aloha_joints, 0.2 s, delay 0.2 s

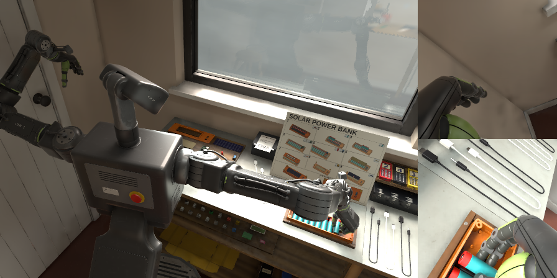R joints 64 107 -98 87 71 -51 96, 213 -713 34, 13 20 -97, -18 -96 -22, 13, tips 15 33 124, 24 61 125, 6 61 125, -10 42 56, -22 41 51. L joints 110 83 -67 102 89 -97 18, 401 445 395, 0 0 -100, -100 0 0, 96, tips 15 12 123, 21 -106 124, 4 -106 125, -13 -107 122, -28 -104 102. Torso joints 389. Base. Camera -603 -381 1006, 77 17 -62, 24 -97 3
[1.921, 1.450, -1.170, 1.774, 1.559, -1.684, 0.317, 1.00, 0.015, 0.012, 0.123, 0.021, -0.106, 0.124, 0.004, -0.106, 0.125, -0.013, -0.107, 0.122, -0.028, -0.104, 0.102, 1.109, 1.871, -1.706, 1.516, 1.247, -0.895, 1.684, 0.14, 0.015, 0.033, 0.124, 0.024, 0.061, 0.125, 0.006, 0.061, 0.125, -0.010, 0.042, 0.056, -0.022, 0.041, 0.051, 0.389, 0.000, 0.000, 0.000]

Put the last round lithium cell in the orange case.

[1.921, 1.450, -1.169, 1.775, 1.559, -1.685, 0.317, 1.00, 0.015, 0.012, 0.123, 0.021, -0.106, 0.124, 0.004, -0.106, 0.125, -0.013, -0.107, 0.122, -0.028, -0.104, 0.102, 1.098, 1.820, -1.677, 1.462, 1.276, -0.987, 1.631, 0.00, 0.016, 0.045, 0.120, 0.023, 0.055, 0.123, 0.006, 0.054, 0.122, -0.010, 0.042, 0.057, -0.021, 0.041, 0.051, 0.389, 0.000, 0.000, 0.000]
